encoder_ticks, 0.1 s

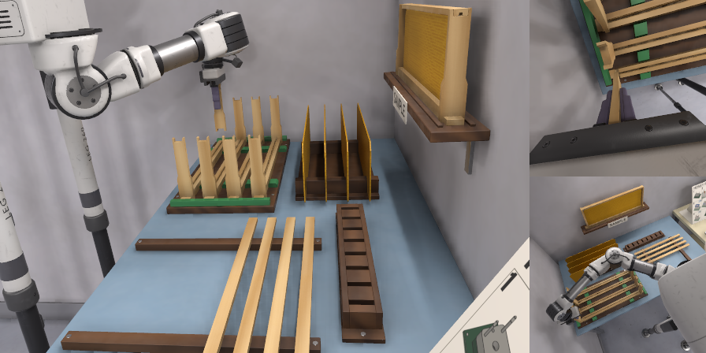R joints -40 101 -96 77 102 -87 116, 369 590 155, 0 -1 -100, 0 -100 1, 9. Torso joints 647. Base. Camera 714 -818 458, -14 92 -36, 99 12 -7
1598,3197,954,2922,3210,1057,3363,9,647,0,0,2048

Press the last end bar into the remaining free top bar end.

1599,3196,954,2921,3208,1059,3361,0,647,0,0,2048
